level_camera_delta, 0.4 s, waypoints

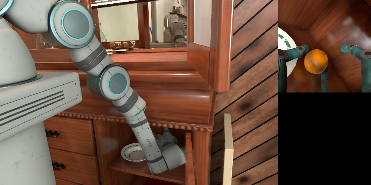R 82 532 992, -11 19 98, 96 -25 15, 101, tips 0 -60 179, 53 30 179, -52 30 179. Camera 603, -2 27 96, 100 6 0

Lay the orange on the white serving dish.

R500506510500501500499t500500500i500500500m500500500
